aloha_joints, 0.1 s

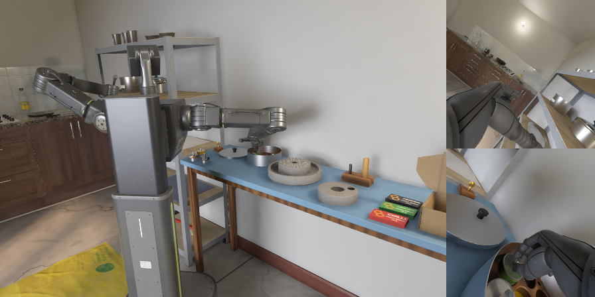R joints 71 84 -96 111 18 -29 76, 524 -406 53, 32 -1 -95, 95 -3 32, 6, tips 11 33 104, 20 51 105, 6 53 106, -9 36 47, -18 35 43. L joints 13 124 -3 141 -149 75 9, 474 383 423, 99 -4 -15, -5 -100 -6, 81, tips 13 10 103, 18 -89 104, 3 -89 105, -11 -90 102, -24 -88 86. Torso joints 672. Base. Camera -1120 -517 556, 94 17 -28, 16 -99 -5
[0.235, 2.167, -0.055, 2.459, -2.598, 1.303, 0.163, 1.00, 0.013, 0.010, 0.103, 0.018, -0.089, 0.104, 0.003, -0.089, 0.105, -0.011, -0.090, 0.102, -0.024, -0.088, 0.086, 1.237, 1.472, -1.683, 1.933, 0.307, -0.511, 1.320, 0.08, 0.011, 0.033, 0.104, 0.020, 0.051, 0.105, 0.006, 0.053, 0.106, -0.009, 0.036, 0.047, -0.018, 0.035, 0.043, 0.672, 0.000, 0.000, 0.000]

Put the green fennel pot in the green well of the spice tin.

[0.234, 2.168, -0.054, 2.459, -2.597, 1.302, 0.162, 1.00, 0.013, 0.010, 0.103, 0.018, -0.089, 0.104, 0.003, -0.089, 0.105, -0.011, -0.090, 0.102, -0.024, -0.088, 0.086, 1.241, 1.472, -1.681, 1.932, 0.318, -0.512, 1.310, 0.13, 0.011, 0.030, 0.104, 0.020, 0.053, 0.105, 0.006, 0.055, 0.106, -0.009, 0.035, 0.047, -0.018, 0.034, 0.043, 0.672, 0.000, 0.000, 0.000]
